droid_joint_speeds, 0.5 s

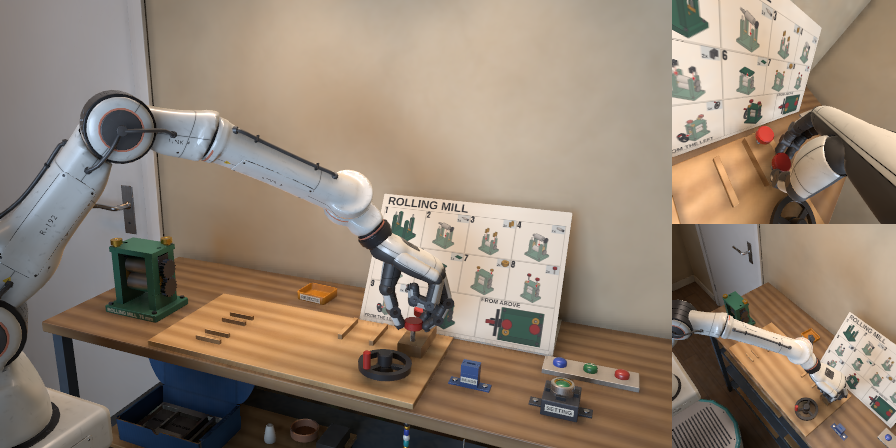R joints 40 31 86 -32 34 27, 611 -487 81, 0 0 -100, 52 -85 0, 29, tips 22 43 176, 34 92 178, 9 94 178, -14 57 87, -30 57 78. Torso joints 501. Base. Camera -478 -842 609, 87 42 -28, 43 -90 0

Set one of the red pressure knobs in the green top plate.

[0.00, -0.03, -0.04, 0.02, 0.08, -0.07, 0.90, 0.000, 0.002, 0.000, 0.000, 0.000, 0.000, 0.000, 0.000, 0.000, -0.002, 0.003, -0.012, -0.003, 0.002, -0.010, 0.000, 0.000, 0.000, 0.000]
